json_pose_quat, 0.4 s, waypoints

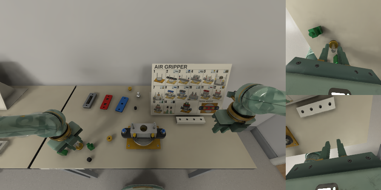R 338 -321 142, 0 0 -100, 1 -100 0, 23. L 314 314 41, 0 0 -100, 87 -50 0, 28. Base. Head 0 48. Camera 132 0 592, 67 0 -74, 0 -100 0
{"right": {"position": [0.338, -0.321, 0.142], "rotation": [0.000, 1.000, 0.004, 0.001], "gripper": 0.023}, "left": {"position": [0.314, 0.314, 0.041], "rotation": [0.001, 0.866, 0.500, -0.002], "gripper": 0.028}, "base": [0.000, 0.000, 0.000], "head": [-0.001, 0.837]}

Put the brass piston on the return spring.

{"left": {"position": [0.314, 0.314, 0.040], "rotation": [0.003, 0.866, 0.500, 0.000], "gripper": 0.000}}
